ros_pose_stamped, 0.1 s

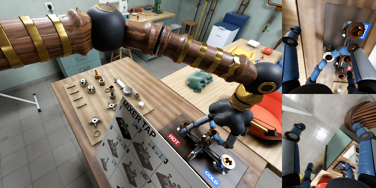R 557 -416 323, 0 0 -100, 0 100 0, 195, tips 0 -110 179, 109 0 179, 0 109 179, -109 0 179. L 837 152 85, 0 0 -100, -42 -91 0, 26, tips 0 23 163, 121 0 175, 1 -23 163, -121 0 175. Base. Camera 439 43 569, 32 62 -71, 91 -41 4
right_pose: {position: {x: 0.5573, y: -0.4159, z: 0.3228}, orientation: {x: 0.000, y: -1.000, z: 0.001, w: 0.001}}
right_gripper: {position: 0.1954}
right_thumb: {thumb_x: 0.0000, thumb_y: -0.1096, thumb_z: 0.1789}
right_index: {index_x: 0.1094, index_y: 0.0000, index_z: 0.1790}
right_middle: {middle_x: 0.0000, middle_y: 0.1094, middle_z: 0.1790}
right_ring: {ring_x: -0.1094, ring_y: 0.0000, ring_z: 0.1790}
left_pose: {position: {x: 0.8371, y: 0.1522, z: 0.0852}, orientation: {x: 0.976, y: -0.216, z: 0.000, w: 0.001}}
left_gripper: {position: 0.0260}
left_thumb: {thumb_x: 0.0000, thumb_y: 0.0227, thumb_z: 0.1628}
left_index: {index_x: 0.1206, index_y: -0.0002, index_z: 0.1745}
left_middle: {middle_x: 0.0006, middle_y: -0.0229, middle_z: 0.1627}
left_ring: {ring_x: -0.1210, ring_y: 0.0000, ring_z: 0.1745}
base: {forward: 0.0000, left: 0.0000, turn_left: 0.000}

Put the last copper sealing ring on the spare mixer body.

right_pose: {position: {x: 0.5573, y: -0.4156, z: 0.3229}, orientation: {x: 0.000, y: -1.000, z: 0.001, w: 0.001}}
left_pose: {position: {x: 0.8373, y: 0.1522, z: 0.0841}, orientation: {x: 0.977, y: -0.215, z: 0.000, w: 0.001}}
left_gripper: {position: 0.0269}
left_thumb: {thumb_x: 0.0000, thumb_y: 0.0237, thumb_z: 0.1628}
left_index: {index_x: 0.1205, index_y: -0.0002, index_z: 0.1746}
left_middle: {middle_x: 0.0006, middle_y: -0.0239, middle_z: 0.1627}
left_ring: {ring_x: -0.1207, ring_y: 0.0000, ring_z: 0.1747}
